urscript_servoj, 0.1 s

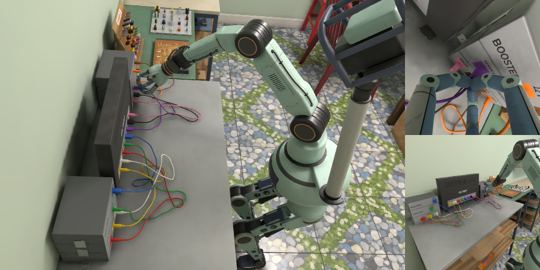R joints 33 32 92 -96 -27 143, 612 -298 91, 73 -1 -69, 28 -91 31, 1, tips 0 -10 133, 4 2 131, -9 5 133. Torso joints 171. Base. Camera 481 932 1123, -9 -68 -73, -100 4 9
servoj([0.5797, 0.5601, 1.6055, -1.6698, -0.4737, 2.4912])
rq_move(254)
set_thumb([0.000, -0.010, 0.133])
set_index([0.004, 0.002, 0.131])
set_middle([-0.009, 0.005, 0.133])
set_torso([0.171])
set_base([0.000, 0.000, 0.0000])

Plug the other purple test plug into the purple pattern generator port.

servoj([0.5768, 0.5648, 1.5971, -1.6720, -0.4717, 2.4957])
rq_move(255)
set_thumb([0.000, -0.001, 0.127])
set_index([-0.004, -0.003, 0.124])
set_middle([0.004, -0.002, 0.123])
set_base([0.000, 0.000, -0.0002])
